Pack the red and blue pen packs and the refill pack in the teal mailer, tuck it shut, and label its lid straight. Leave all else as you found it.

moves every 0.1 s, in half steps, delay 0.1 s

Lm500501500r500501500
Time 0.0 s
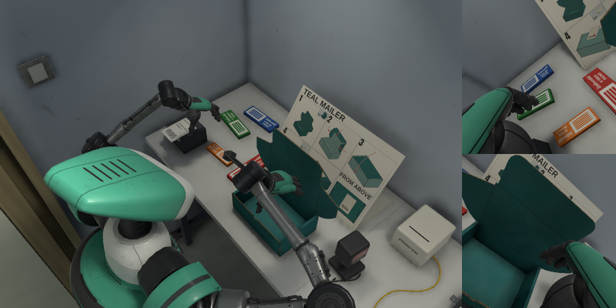C549 R519738417500600501579499562096t515488623i521606624m504606625r487607622l472604602e541709328 L465753504499600500421499438096t515512623i521394624m504394625r488393622l472396602e377754481

R508504496507506511500t500506501i500494501m500494500r500494500l500496502 L508506490503516499500t500494501i500506501m500506500r500506500l500504502
R520510490520514528500t500511501i500489501m500488500r500488500l500491504 L520516473507542498500t500489501i500511501m500512500r500512500l500509504
R537512479534526548500t500511501i500488501m500488500r500488500 L535528457511566500500t500488501i500512501m500512500r500512500l500508504
R551510470545538563500t500512500i500488500m500488500r500488500 L546534449515584499500t500494500i500505500m500505500r500505500
R560500462556546569500t500509500i500493500r500494500l501495502 L555542448515592499500r500504500l500504502
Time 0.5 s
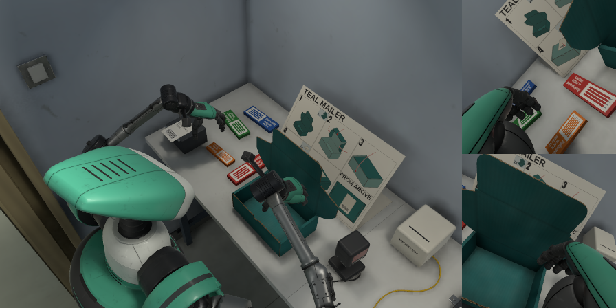C549 R524740416477595519585510552080t515499624i521593626m504594625r488595622l472596606e540715318 L470757498501600505405502469080t515501624i521406626m504406625r488405622l472404606e377756480

R567486456561550567500t500512500i500495500m500497500r500495500l501494503 L559546449516596497500t500489501i500505501m500503500
R573472445562554563500t500502500i500499500m500498500r500498500l500492503 L563550455514596497500t500498500i500502500m500503500e555526501
R581462435563556557500t500502500i500499500r500495500 L567554460514596497500t500490500i500504500e574528501
R584456426561556550500t501517499i500490500m500494500 L568560465514590497500t501481499i500509500m500505500
R582452419557554542500t500501500i500498500m500497500r500498500 L563568472511580498500t500503500i500499500m500501500
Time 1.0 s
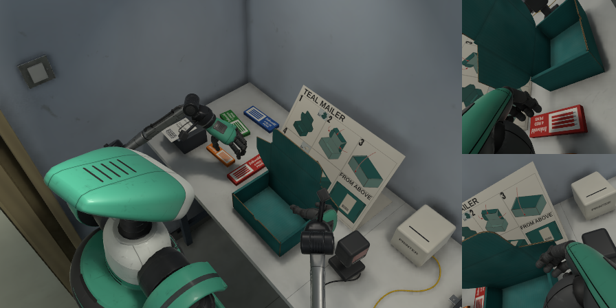C549 R542732404458546578588540524064t515509624i521587626m504588625r488586622l472587610e523722282 L487770486512598514415503553068t515492625i521410626m504408625r488408622l472407608e389762480

R570456423548546532500t500507500i500496500m500497500r500499500e414494437 L545568480510556497500
R552466438537534522500t499491500i500503500e436500460 L522560491505528498500m500498500
R531478460524520511500e459498477 L505540498
R512492483t500494500 L499518502500502500500
R503496499502502501500 L499504502
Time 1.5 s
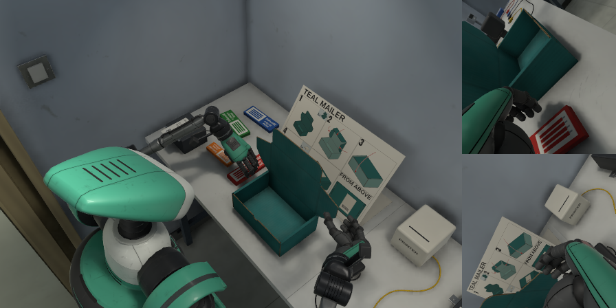C549 R557722389480508598584553513059t515510624i521584626m504584625r488585622l472587610e503720267 L495784482518597514438500578073t515497625i521409626m504409625r488408622l472407608e399766478

hold
hold
R498500499
hold
hold
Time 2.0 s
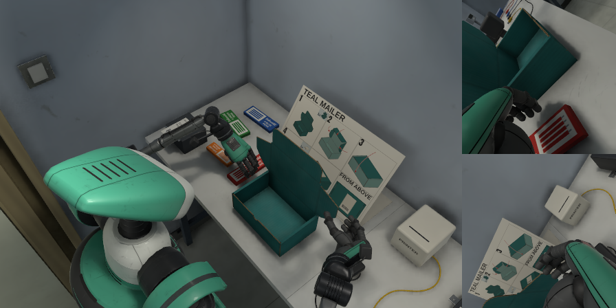C549 R557722389480508598584553513060t515509624i521584626m504584625r488585622l472587610e502720267 L495785482518597514438500579073t515497625i521409626m504409625r488408622l472407608e399766478

R498500499 L500498500
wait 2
L498502499
L497518497
L496534492500498500500
L496538494
L499534497
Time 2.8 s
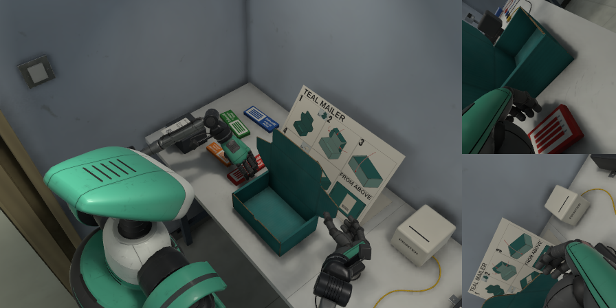C549 R557722389480508598584553513060t515509625i521584626m504584625r488585622l472587610e502720267 L494788481517598514438500578073t515497625i521409626m504409625r488408622l472407608e398767477

L500520500
L501508498
hold
hold
R497496503508504520500 L499502502t500499500i501501500m500503500r500503500l501507501
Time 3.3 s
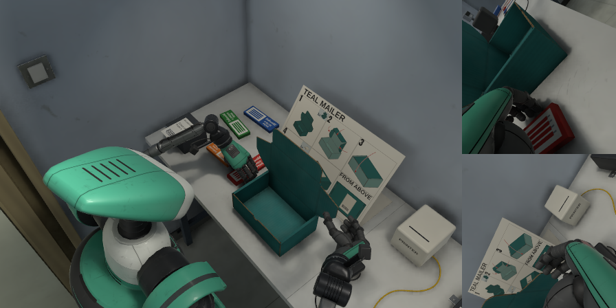C549 R557722389480508598584553513060t515509625i521584626m504584625r488585622l472587610e502720267 L494792481518597514437501578073t515497625i521409626m504409625r488408622l472407608e396769476

R489490507518506545500 L500500500t500493500i500506500m500508500r500508500l501512501
R484486509528510570500 Lt500490500i500510500m500512500r500512500l500514501
R484482509533512586500 Lt500490500i500511500m500512500r500512500l500506500
R487476508536514594500 L499500502t500491500i500511500m500505500r500506500l500504500
R493468508540516595500 Lt500492500i501510500r500505500
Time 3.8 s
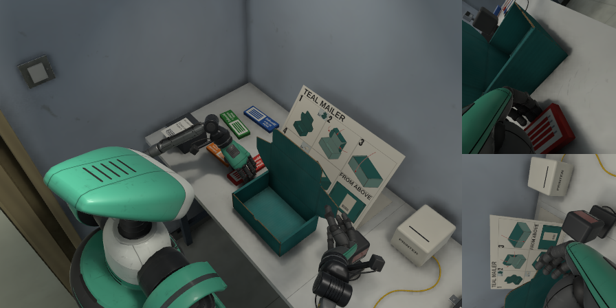C549 R555719390489482598553582521060t515509625i521584626m504584625r488585622l472587610e502720267 L494792481518597514437501578055t515488625i520416626m504420625r488420622l472421609e396769476

R505462504545518595500 Lt500495499i500500499m500502499r500502500l499500500
R516458502548518592500e502510501 Lt500488498i500502499m500506498l500499500
R524460498548520592500e501510498 Lt501481496i500505499m500508498r500503500
R527464495546518591500 L498494499i500506500m500507499
R529472491546518591500 L495466496t500479496i500511499m500512498l500504500
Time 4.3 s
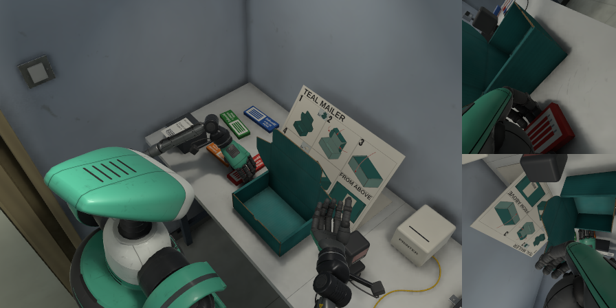C549 R558708391534453582483582554060t515509625i521584626m504584625r488585622l472587610e502721267 L494792481518597514438500578049t516485624i520420625m504421625r487422622l472421609e396769476

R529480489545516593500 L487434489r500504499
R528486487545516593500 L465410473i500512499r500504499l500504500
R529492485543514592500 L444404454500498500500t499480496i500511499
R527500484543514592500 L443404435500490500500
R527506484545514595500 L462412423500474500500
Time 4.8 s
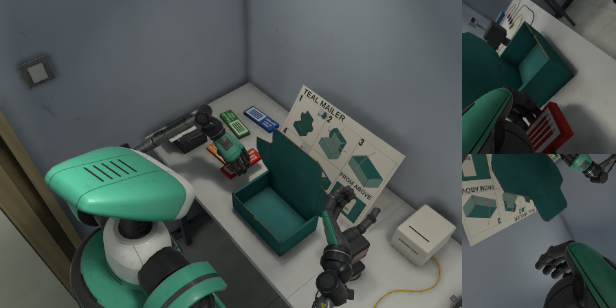C549 R568704387578475557446519582060t515509625i521584626m504584625r488585622l472587610e502720267 L487776476518597514437500578048t517484624i521421625m504421626r487426621l473426609e393765479

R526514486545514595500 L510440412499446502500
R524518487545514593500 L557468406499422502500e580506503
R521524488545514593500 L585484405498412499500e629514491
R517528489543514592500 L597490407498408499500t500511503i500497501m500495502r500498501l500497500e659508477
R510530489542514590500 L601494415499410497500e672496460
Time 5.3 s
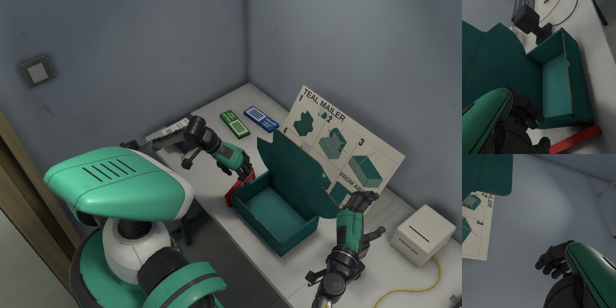C549 R574710383584528547474445579060t515509625i521584626m504584625r488585622l472587610e502719267 L492762454507597521407499536019t516466621i521431624m504432623r487427621l473426609e405763480

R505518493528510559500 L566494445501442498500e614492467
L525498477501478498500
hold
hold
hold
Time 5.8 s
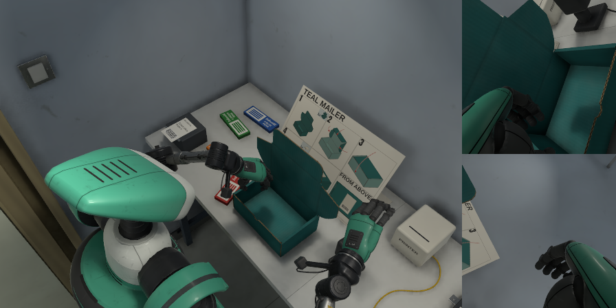C549 R576715381570552550507426567060t515509625i521584626m504584625r488585622l472587610e502719267 L505761442498597522400500494039t515480625i521426626m504426626r487425622l473423609e428763474

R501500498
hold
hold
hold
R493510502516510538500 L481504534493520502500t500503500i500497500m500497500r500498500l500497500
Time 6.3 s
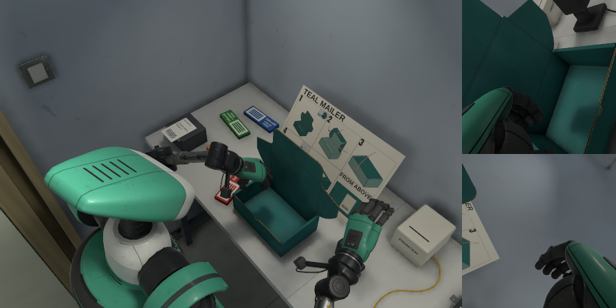C549 R575715381570551550507426567060t515509625i521584626m504584625r488585622l472587610e502719266 L505761442498597522400500494040t515480625i521426626m504426626r487425622l473423609e428763474

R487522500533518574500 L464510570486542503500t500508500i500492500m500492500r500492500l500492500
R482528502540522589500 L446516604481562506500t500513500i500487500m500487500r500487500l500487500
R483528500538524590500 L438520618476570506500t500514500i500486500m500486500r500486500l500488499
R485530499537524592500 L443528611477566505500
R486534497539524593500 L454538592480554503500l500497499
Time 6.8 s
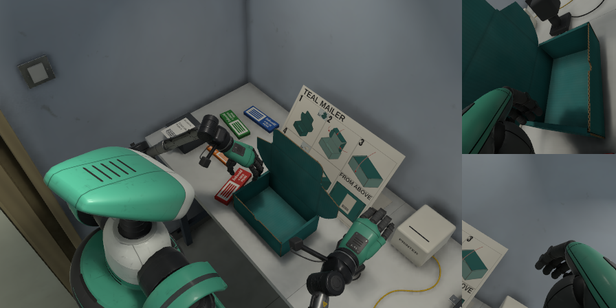C549 R572720382545569557552428546060t515509625i521584626m504584625r488585622l472587610e502719267 L497764457500599512404497527059t515490625i521416626m504416626r487415622l472412609e407763480

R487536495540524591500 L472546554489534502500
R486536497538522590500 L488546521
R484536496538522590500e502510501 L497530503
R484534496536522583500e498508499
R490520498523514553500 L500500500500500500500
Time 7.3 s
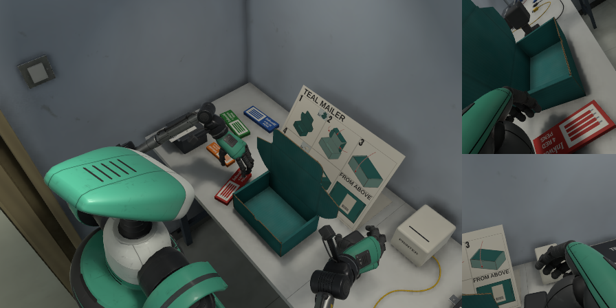C549 R566730382497561580599492510060t515509625i521584626m504584625r488585622l472587610e503720267 L489775473500600500418500557073t515497625i521409626m504409626r487409622l472407608e398764480

hold
R500500500501500503500
hold
hold
hold
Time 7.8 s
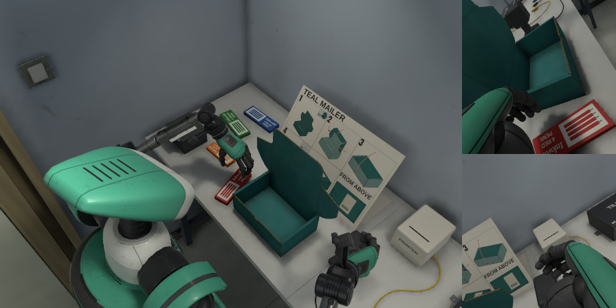C549 R564733382489550586599515504060t515509625i521584626m504584625r488585622l472587610e502720267 L489775473500600500418500557073t515497625i521409626m504409626r487409622l472407608e398764480

hold
hold
R502498501
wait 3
L502524501
L502548501500498500500
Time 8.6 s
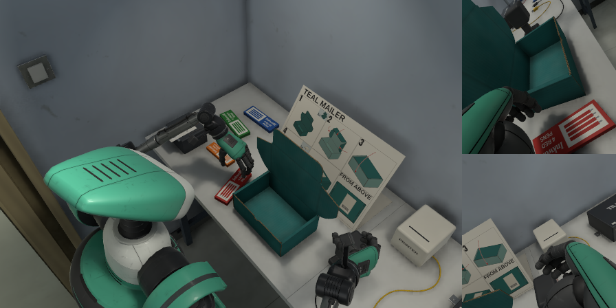C549 R565732382489550586599515504060t515509625i521584626m504584625r488585622l472587610e503720267 L489775473500600500418500557073t515497625i521409626m504409626r487409622l472407608e398764480

L500564500
L500564500
L500554500
L500540500
L500522500
